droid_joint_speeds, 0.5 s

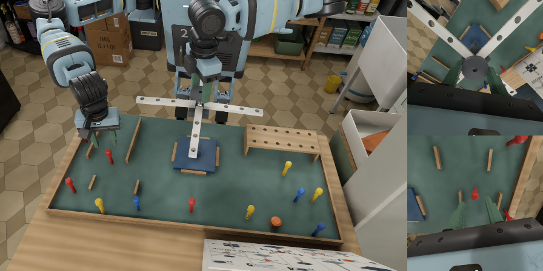R joints 111 43 -101 87 -87 82 29, 543 -268 967, 0 0 -100, 26 -97 0, 42. L joints 137 10 -106 85 -60 84 8, 468 5 1140, 0 0 -100, 87 49 0, 54. Torso joints 471. Base. Camera 1061 30 1630, -66 -1 -75, -8 99 7

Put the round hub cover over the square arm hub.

[0.00, 0.00, 0.00, 0.00, 0.00, 0.00, 0.00, 0.62, 0.00, 0.00, -0.01, 0.01, -0.02, -0.01, 0.01, 0.59, 0.000, 0.000, 0.000, 0.000]
